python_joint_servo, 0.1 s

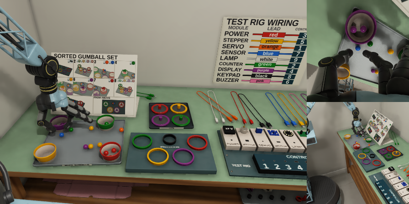R joints -42 53 -30 105 45 34 43, 675 212 61, 1 0 -100, 50 -86 0, 28, tips 0 -27 176, 30 125 157, 0 25 178, -30 125 157. Torso joints 590. Camera -47 -240 679, 84 7 -54, 9 -100 1
arm.servo_j([-0.725, 0.926, -0.521, 1.829, 0.783, 0.598, 0.749])
arm.gripper.move(0.028)
arm.move_thumb(0.000, -0.027, 0.176)
arm.move_index(0.030, 0.125, 0.157)
arm.move_middle(0.000, 0.025, 0.178)
arm.move_ring(-0.030, 0.125, 0.157)
torso.move(0.590)

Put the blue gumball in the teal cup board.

arm.servo_j([-0.715, 0.940, -0.512, 1.820, 0.794, 0.599, 0.756])
arm.move_thumb(0.000, -0.026, 0.176)
arm.move_index(0.030, 0.125, 0.156)
